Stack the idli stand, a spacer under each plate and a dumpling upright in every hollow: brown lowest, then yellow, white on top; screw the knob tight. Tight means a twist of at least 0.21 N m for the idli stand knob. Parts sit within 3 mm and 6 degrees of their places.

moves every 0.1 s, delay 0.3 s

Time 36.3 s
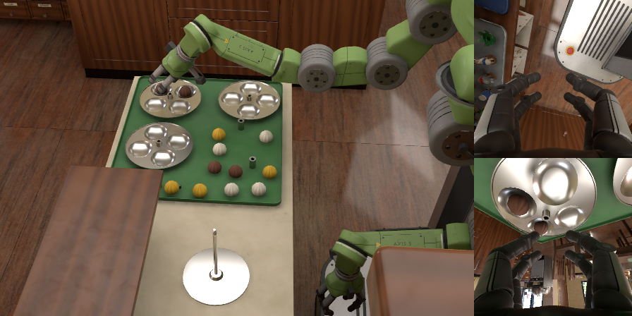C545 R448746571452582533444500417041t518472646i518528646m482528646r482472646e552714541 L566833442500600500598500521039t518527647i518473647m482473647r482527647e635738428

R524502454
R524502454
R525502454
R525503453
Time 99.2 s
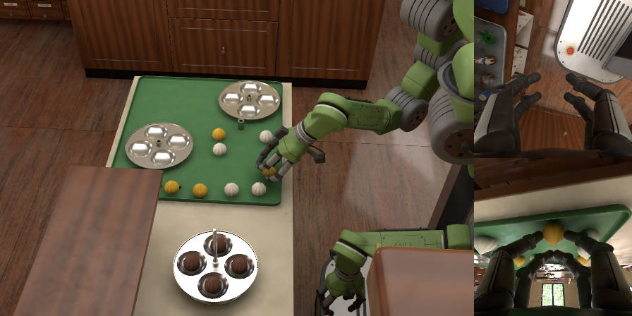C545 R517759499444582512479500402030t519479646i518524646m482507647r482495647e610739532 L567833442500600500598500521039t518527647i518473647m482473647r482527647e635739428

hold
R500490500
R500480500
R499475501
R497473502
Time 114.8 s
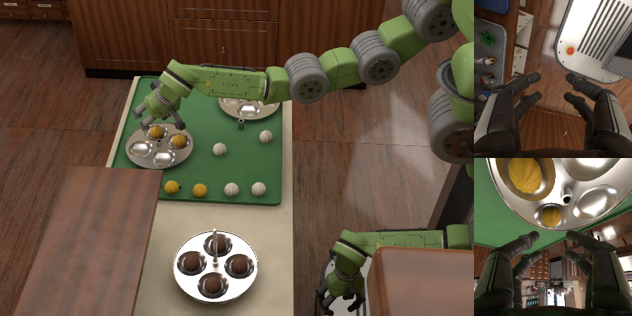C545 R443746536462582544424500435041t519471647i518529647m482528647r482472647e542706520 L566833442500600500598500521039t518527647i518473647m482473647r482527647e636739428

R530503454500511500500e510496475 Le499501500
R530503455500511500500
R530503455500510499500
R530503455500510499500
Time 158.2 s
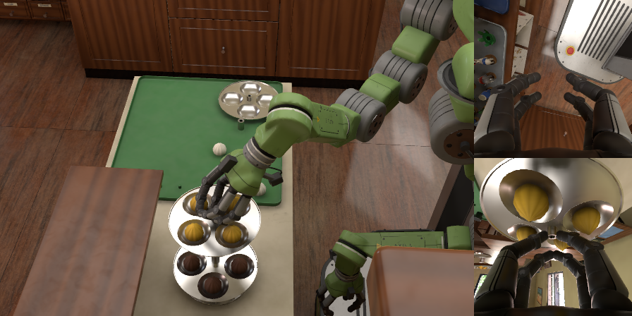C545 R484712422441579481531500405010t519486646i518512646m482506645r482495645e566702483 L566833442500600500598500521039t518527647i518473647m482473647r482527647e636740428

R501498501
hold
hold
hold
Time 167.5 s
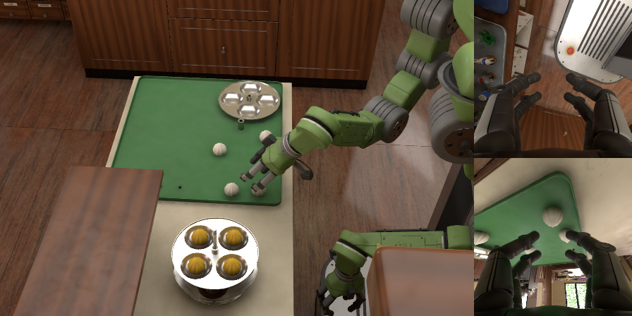C545 R510752485449582526455500411041t519472646i518528647m482529647r482471647e593734516 L567833442500600500598500521039t518527647i518473647m482473647r482527647e636740428

R501507500
hold
hold
Rt500502500i500497500m500497500r500503500
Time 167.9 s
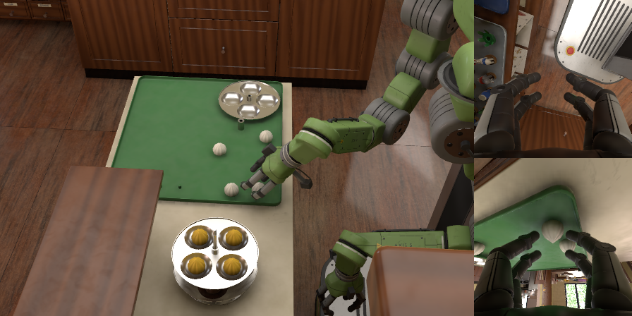C545 R510759485449582526455500411041t519472646i518528647m482529647r482471647e594737517 L567833442500600500598500521039t518527647i518473647m482473647r482527647e636740428

Rt500505500i500494500m500495500r500505500
Rr500505500
Rt500505500i500494500m500495500r500505500
Rt500499500i500499500m500495500r500505500
Rt500499500m500495500r500505500
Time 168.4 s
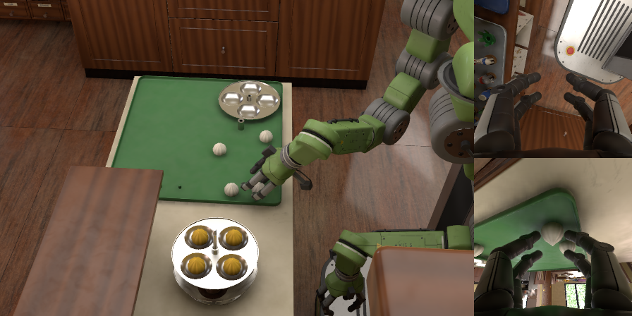C545 R510759485449582526455500411033t519475647i518524647m482525647r482475647e594737517 L567833442500600500598500521039t518527647i518473647m482473647r482527647e636740428

Rm500495500r500505500
Rm500495500r500505500
Rm500495500r500505500
Rm500495500r500505500
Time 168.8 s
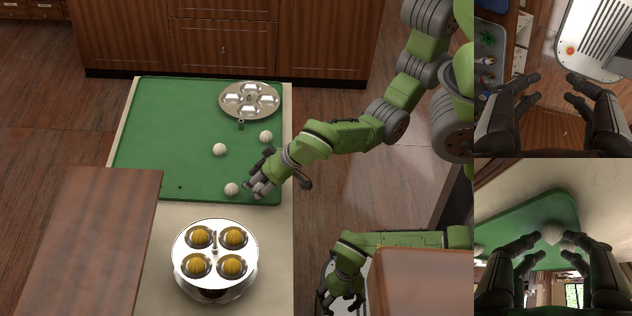C545 R510759485449582526455500411034t519474647i518524647m482520647r482480647e594737517 L567833442500600500598500521039t518527647i518473647m482473647r482527647e636740428

Rm500495500r500505500
Rm500495500r500505500
Rm500495500r500505500
Rm500495500r500506500
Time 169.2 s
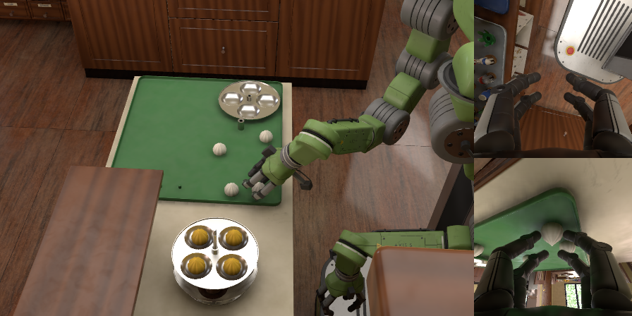C545 R510759485449582526455500411034t519474647i518524647m482514647r482486647e594737517 L567833442500600500598500521039t518527647i518473647m482473647r482527647e636740428

Rm500495500r500506500
Rm500495500r500505500
Rt500503499i500494498m500497498r500503498
Rt500507498i500489497m500493496r500507496
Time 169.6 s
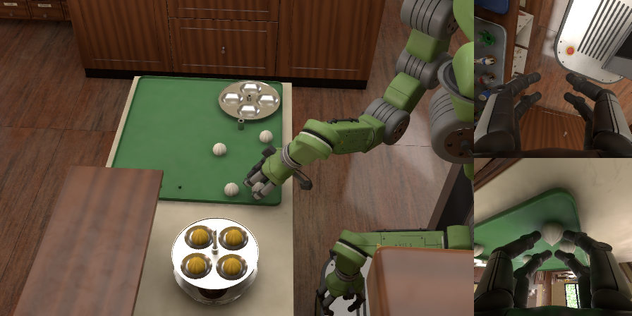C545 R510759485449582526455500411034t519474647i518524647m482508647r482492647e594737517 L567833442500600500598500521039t518527647i518473647m482473647r482527647e636740428

Ri500490497
Rm500493497r500507497
hold
hold
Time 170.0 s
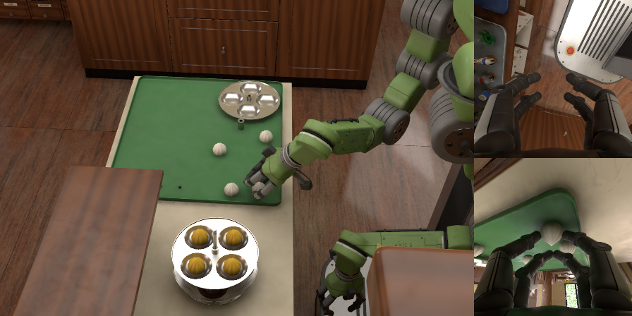C545 R510759485449582526455500411030t519475646i518521646m482506646r482494646e594737517 L567833442500600500598500521039t518527647i518473647m482473647r482527647e636740428

R501490501
R500480501
R500474501
R500472504
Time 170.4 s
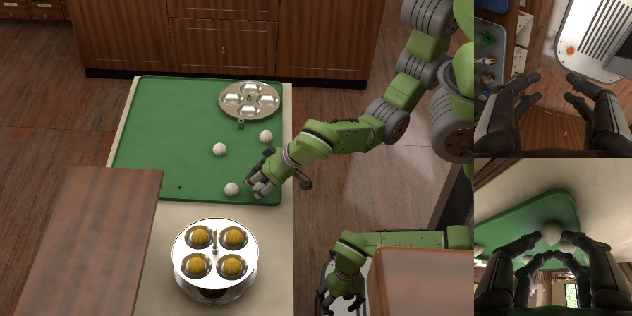C545 R510759485449582526455500411029t519476646i518521646m482506646r482494646e594737517 L567833442500600500598500521039t518527647i518473647m482473647r482527647e636740428

R498477514500502500500
R496485526500503500500e500493508 Le500501500
R493493538500505500500e503497513
R491499547500506500500
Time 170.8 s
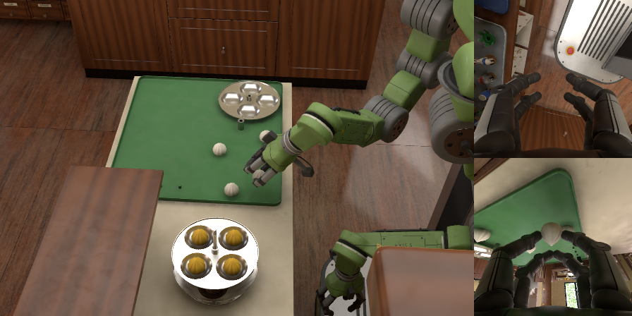C545 R509747488449582526454500411028t519476646i518520646m482506646r482494646e592733516 L567833442500600500598500521039t518527647i518473647m482473647r482527647e636740428

R490501551500507500500
R491501552501507500500
R491501552501506500500
R490501552501507501500
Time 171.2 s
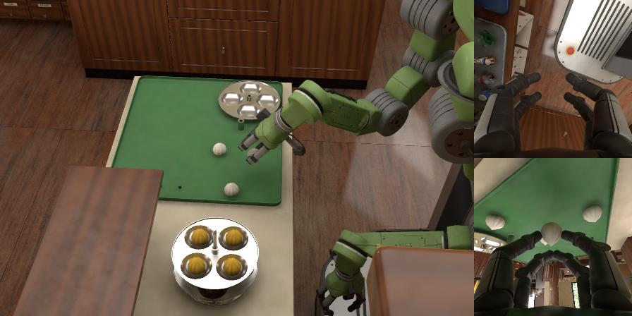C545 R506745507452582530447499415028t519476646i518520646m482506646r482494646e593733522 L566833442500600500598500521039t518527647i518473647m482473647r482527647e636740428

R491501551501507501500
R491501551500507500500
R490501551500507500500
R490501552501507500500
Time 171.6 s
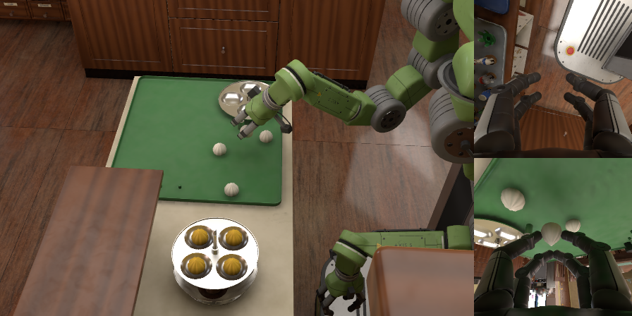C545 R502746528454582534440500420028t519476646i518520646m482506646r482494646e593734527 L567833442500600500598500521039t518527647i518473647m482473647r482527647e636740428

R491501552501507500500
R491501551501506501500
R491500549501506501500
R492500544500506500500
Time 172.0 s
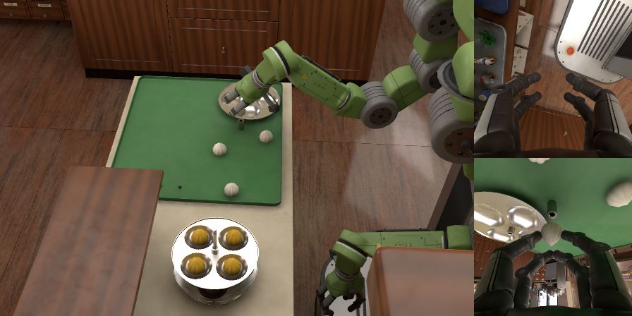C545 R498747554459583539431500428028t519476646i518520646m482506646r482494646e589735532 L566833442500600500598500521039t518527647i518473647m482473647r482527647e636740428

R494500531500504500500
R497500518501502501500
R499499510501502501500
R499499506
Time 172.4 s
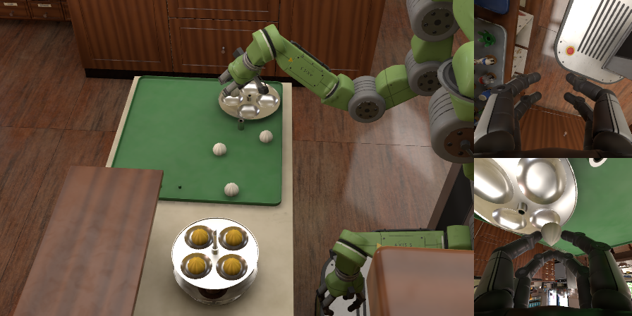C545 R494747571462583542426500433028t519476646i518520646m482506646r482494646e585734536 L566833442500600500598500521039t518527647i518473647m482473647r482527647e636740428

R500500503
R500499502
hold
hold
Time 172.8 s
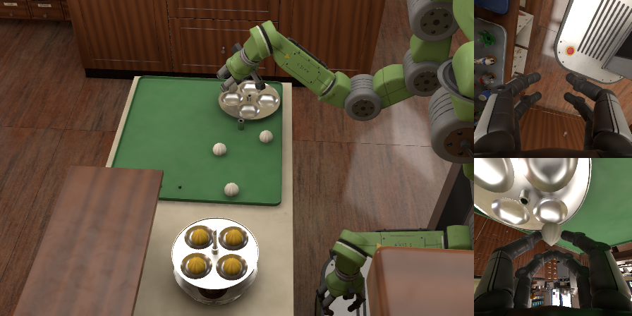C545 R493747576462582543424500435028t519476646i518520646m482506646r482494646e583734538 L566833442500600500598500521039t518527647i518473647m482473647r482527647e636740428

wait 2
Rt500506498i500494499
R501500499
hold
R501499499
hold
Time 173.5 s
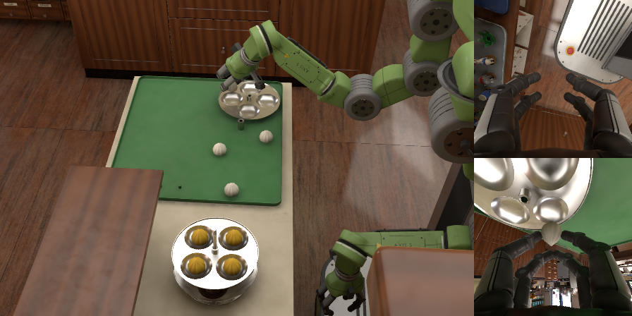C545 R493747576462582543424500434028t519476646i518520646m482506646r482494646e583734538 L566833442500600500598500521039t518527647i518473647m482473647r482527647e636740428

hold
R502508500
R502516501
R502519501
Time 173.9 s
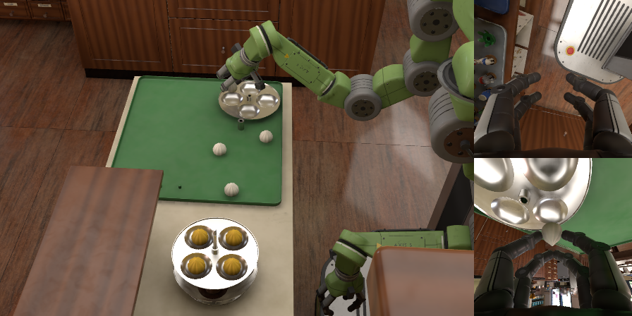C545 R493747576462582543424500434028t519477646i518521647m482506646r482494646e583734538 L566833442500600500598500521039t518527647i518473647m482473647r482527647e636740428

R502518500
R501513500
R501509499t500504499i500494498m500495498r500505498
R501504499t500501499i500498499m500498499r500502499
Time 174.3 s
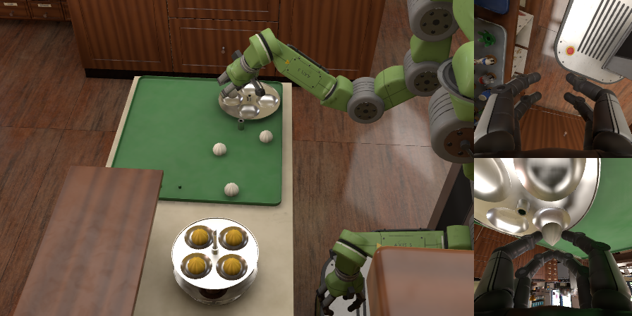C545 R494754576462582543424500435028t519477646i518521647m482506646r482494646e585736538 L566833442500600500598500521039t518527647i518473647m482473647r482527647e636740428

R501501500t500499500i500501500m500501500r500499500
Rt500499500i500502500m500501500r500499500
Rt500498500i500502500m500502500r500498500
Rt500498500i500502500m500503500r500497500
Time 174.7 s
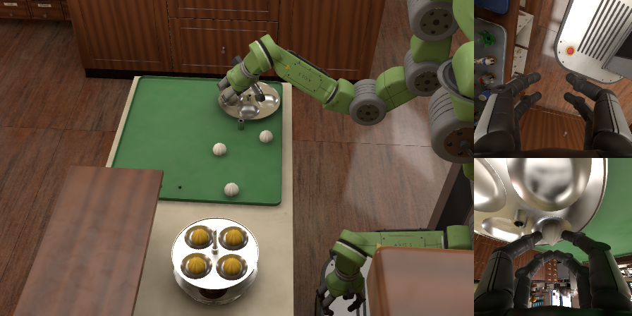C545 R494758576462582543424500435029t519476646i518521646m482507646r482494646e587738538 L566833442500600500598500521039t518527647i518473647m482473647r482527647e636740428

Rt500495500i500505500m500507500r500493500
Ri500503500m500513500r500487500
Rt500498501i500501500m500515501r500485501
Rt500501501
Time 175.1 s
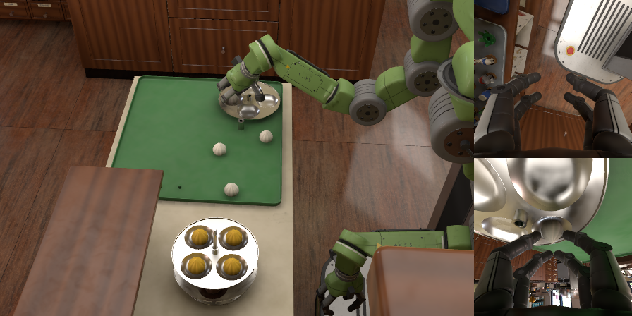C545 R494758576462582543424500434035t519473646i518524647m482510646r482490646e587738538 L566833442500600500598500521039t518527647i518473647m482473647r482527647e636740428

Rt500503500r500493500
Rt500503500
hold
hold
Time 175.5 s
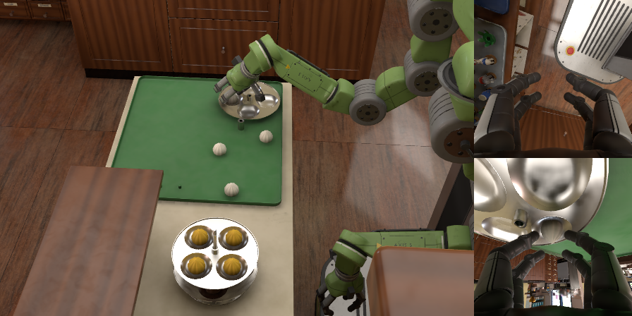C545 R494758576462582543424500434038t519472647i518526647m482524647r482476647e587738538 L566833442500600500598500521039t518527647i518473647m482473647r482527647e636740428

R501491500t500498500i500503500m500504500r500497500
R501481499r500497500
R501475498r500497500
R501474494t500499500
R500480483500501499500e494489495 Le500501500
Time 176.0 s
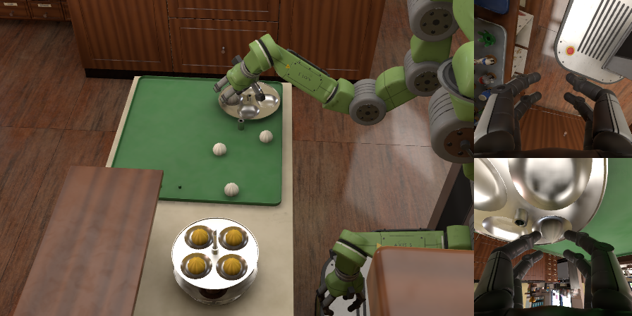C545 R494756576462582543424500434036t519474646i518526647m482526647r482474646e586737538 L566833442500600500598500521039t518527647i518473647m482473647r482527647e636740428

R500488471500502499500
R501495460500502500500
R501499453500502500500
R501501450500502500500
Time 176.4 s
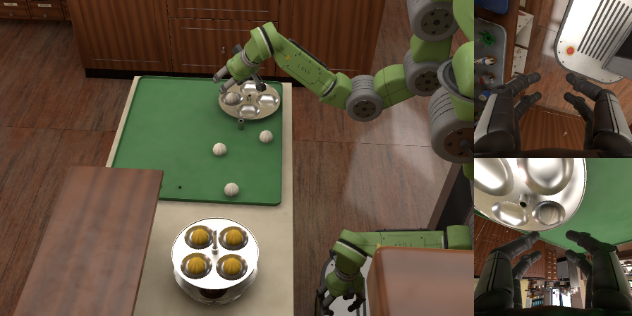C545 R494746572463582543424500435041t519472646i518528647m482529647r482472647e583733537 L567833442500600500598500521039t518527647i518473647m482473647r482527647e636741428

R501502449500502500500
R501502449500502500500
R500501450499502500500
R501502450499502500500
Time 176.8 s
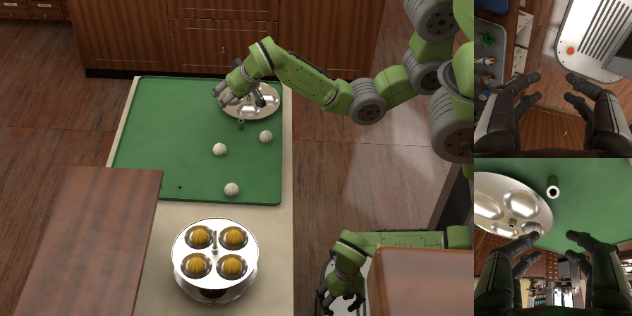C545 R494746553464582545422500437041t519472646i518528647m482529647r482471647e583732531 L566833442500600500598500521039t518527647i518473647m482473647r482527647e636741428

R501502450499502500500
R501501450500502500500
R501501450500502500500
R501502450499502500500
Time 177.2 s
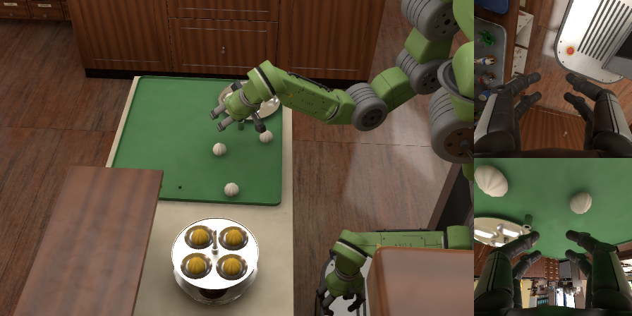C545 R494747530466582546420500440041t519472646i518528647m482529647r482471647e580730523 L566833442500600500598500521039t518527647i518473647m482473647r482527647e636741428

R501502450499502500500
R501501453
R501501458499501500500
R502500470
